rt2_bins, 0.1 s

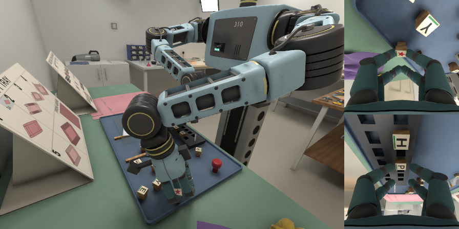R 347 -12 49, 2 -42 -91, 100 4 0, 29, tips 19 -23 131, 19 23 131, -19 22 131, -19 -22 131. L 495 273 44, -37 20 -91, -49 -87 0, 13, tips 18 13 130, 19 -16 131, -19 -5 127, -19 5 127. Base. Camera 671 471 374, -49 -75 -44, -85 52 6

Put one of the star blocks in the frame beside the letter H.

0 128 128 134 128 128 128 188 128 128 128 128 128 128 128 128 128 128 128 128 128 128 128 128 128 128 255 128 128 128 128 128 128 128 128 128 128 129 128 128 128 128
